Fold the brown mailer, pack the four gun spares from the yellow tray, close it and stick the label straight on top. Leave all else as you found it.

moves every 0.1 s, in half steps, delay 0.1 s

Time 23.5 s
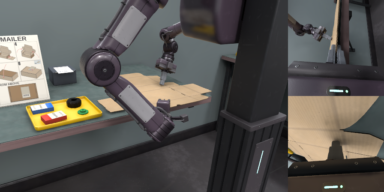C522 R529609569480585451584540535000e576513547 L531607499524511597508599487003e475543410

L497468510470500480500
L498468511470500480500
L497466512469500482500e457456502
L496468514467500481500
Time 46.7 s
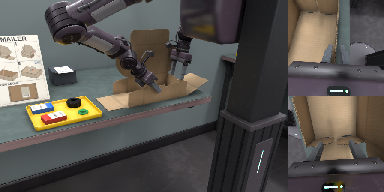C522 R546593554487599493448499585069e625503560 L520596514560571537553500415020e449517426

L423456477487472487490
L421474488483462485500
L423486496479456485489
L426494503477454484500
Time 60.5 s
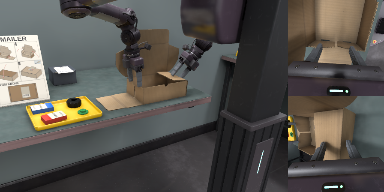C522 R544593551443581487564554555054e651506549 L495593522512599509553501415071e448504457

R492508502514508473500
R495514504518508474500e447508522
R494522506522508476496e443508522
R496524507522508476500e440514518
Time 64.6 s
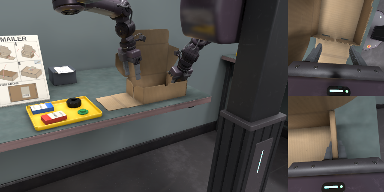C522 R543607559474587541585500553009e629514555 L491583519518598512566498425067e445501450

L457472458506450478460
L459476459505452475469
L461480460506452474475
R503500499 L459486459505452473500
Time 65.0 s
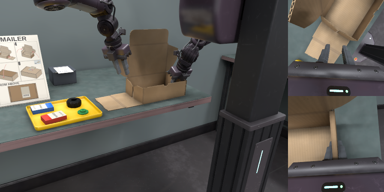C522 R542607559474587542584500554009e629513555 L481577510528593525588486455032e441497426

R503500499501502503500 L457492458506454471472
R504500500496502511500 L459500459504454470500
R504500500488500521500 L459506459503456467500
R506500501484500527500 L459510459504458465500
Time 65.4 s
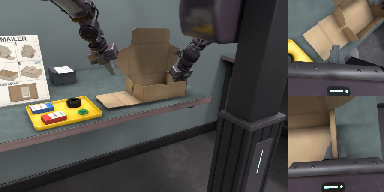C522 R543607560470587539585506552009e632513555 L471576501536584540593466487000e445490405

R505500503485500529500 L459514459504458465500
R503498502490500520500e526488495 L459516459504458465500
L461520463503462467500
L479546481502476478500
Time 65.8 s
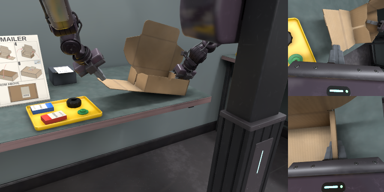C522 R543607560456584531583524551009e640509553 L462579492542572555581443514000e449484395

R500500500 L503572502
L522570522497500498500
L529554534494500499500
L533538543492500498500e486540547
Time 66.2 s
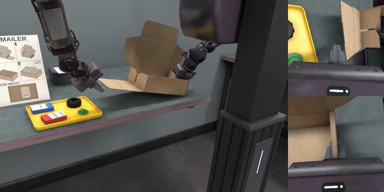C522 R543607560457585531583524551009e640509553 L462593494544570557575437520000e447490399

R502500501502500501500 L533528543493500496500e487536548
R501500498505500496500 L521510531495500497500e492520533
R499500497508500491500 L511498513
R499500497510500487500 L507490509
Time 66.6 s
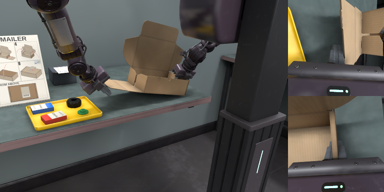C522 R543607560459585533583521551009e640509553 L467598502546571553573436523000e445497408

R499500497511500486500 L509488508498500499500
R498502496514500480500 L516486512
R498502496517498475500 L522482513500500500517
R498500496512498484500 L525464517503502495500
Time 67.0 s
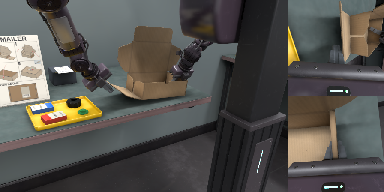C522 R542607560471587539585505552009e633512555 L470595504546571553573435524000e445496408

R500500500508500495500 L524446522507504488540
L536450529512506484540
L548466536512506484540
L555484540507504488540
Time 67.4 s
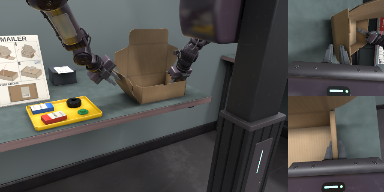C522 R542607559475587543585499553009e629514555 L477586510554563555567428517023e445496408

R503502499 L554492539504502493535
L537496524
hold
R503500499 L503500499
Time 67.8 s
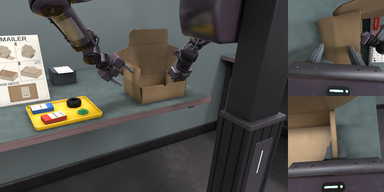C522 R542607559475587542585499552009e629514555 L485584517558559556564424514065e444500413

hold
L503500502
L517506515
L530512527
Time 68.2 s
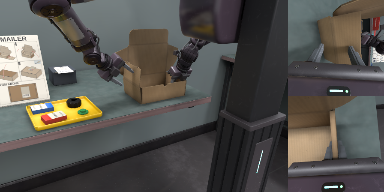C522 R542607559475587542585499552009e629514555 L485585517558559556564424514066e444500413

L534520532496498502500
L533526527491498507490
L537528513485494517500e498512538
L535526500480492525488
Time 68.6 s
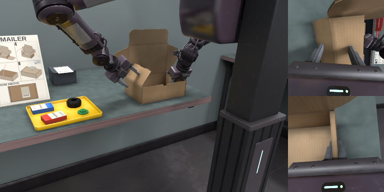C522 R542607559475587542585499552009e629514555 L492589523555563554566427518066e444505420

L525518496477492526500
L513512498478492524500
L508506502481494524500
L504506505481494524496
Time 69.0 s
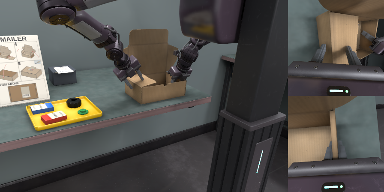C522 R542607559475587542585499552009e629514555 L496593523539580546576444533054e444506427

L501506505480494525500
L500506504482492526500
L500510504485492529500
L498518503487492530496
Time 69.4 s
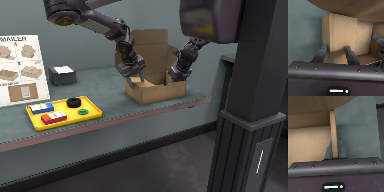C522 R542607559475587542585499552009e629514555 L497594525521591536583464543050e444507437

L498520503489492531500
L498522503490492532497
L493526508499492530500
L489532514509494528497e520516537
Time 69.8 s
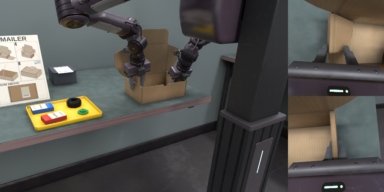C522 R542607559475587542585499552009e629514555 L496598526498595530586486550043e448511450

L486536515511494528500
L486532515512494526485
L484520507512496519500
L489510503511498509484
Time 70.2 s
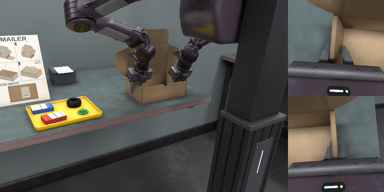C522 R543607560476587542585499552009e629514555 L493604528477590537585500553028e452515456

L484508495509500505500
L481510496506498506490
L483508497503498507490
L485508498499498506491
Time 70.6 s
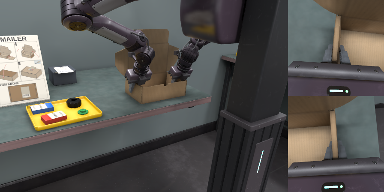C522 R543607560476587542586499552009e629514555 L492604528476587543585497552017e450513453

L488506497
L489504498500498504492
L491502499500498504494
L496500500499498502495
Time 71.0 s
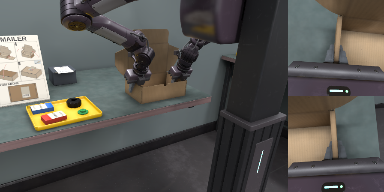C522 R543607560476587542586499552009e629514555 L490604528474587543585499552009e450513452

L496500500500498500495
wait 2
L497508501500498500508
L496516502
L495526501
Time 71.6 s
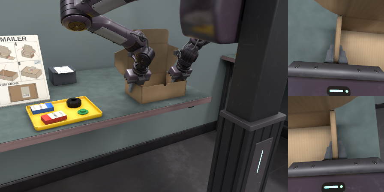C522 R543607560476587542586499552009e629514555 L490604528474587543586500552009e450513453

L495534501500496500500
L495538501500496500508
L496534500e506504513
L496528500
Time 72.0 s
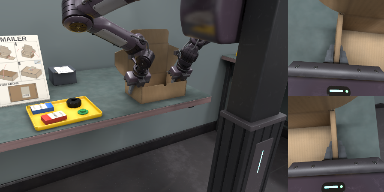C522 R543607560476587542586499552009e629514555 L490607528474587543585500552010e450514453

hold
hold
hold
hold
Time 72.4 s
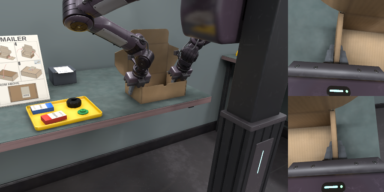C522 R543607560476587542586499552009e628514555 L490607528475587542585500552010e451514454

R500500500500500500500 L500500500500500500500
hold
R500500500 L499500502
hold
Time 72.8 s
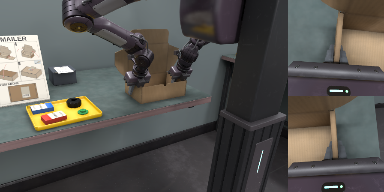C522 R543607560476587542586499551009e629514555 L490607528475588541585500552010e451514454

R501498498 L501498498500500500500
hold
hold
hold
hold
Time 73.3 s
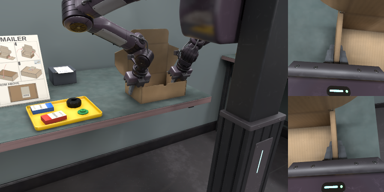C522 R543607560476587542586499551009e629514555 L490607528476588541586500552010e451514454

R501498498500500500517 L501498498502500501516
hold
R501500498
hold
hold
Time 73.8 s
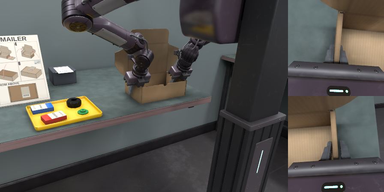C522 R543607560476587542586499551026e629514555 L490607528475588541586500552010e450514454

hold
R506482490503498499500 L504490493503498502500
R515446471503496502500 L511466478503496502500
R526416460 L519442465
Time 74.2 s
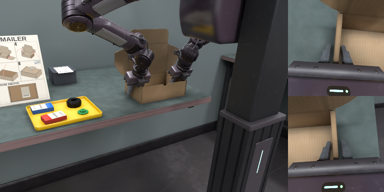C522 R543605559476587542585499552026e630514554 L491606528475587542585500552026e450514453

R539410462498498503500e541474497 L526424460e496500488
R552424487492496505504 L509422461496504500540e491492488
R569450525485494510500 L471432462488514497500e478464466
R580466550481490512508 L437450460477524496540
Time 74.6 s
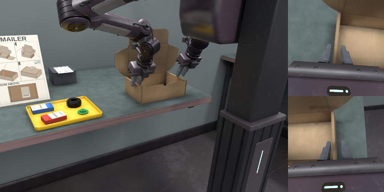C522 R551588552472587540584502554026e641507553 L494591520475587542586500552026e449513449

R581470555480488514500 L413472458469530493540
R564474545484490511500 L398488456467532489540
R532486524 L393494457467532489537
R507496504 L392500459467532489500
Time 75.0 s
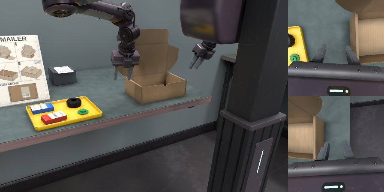C522 R569581564461589525579518559034e666491540 L474584510489596524596504529066e442499431

L392506459468530490500
L395512458475526492500
L399520458480520495500e498488496
L403530459488514497500
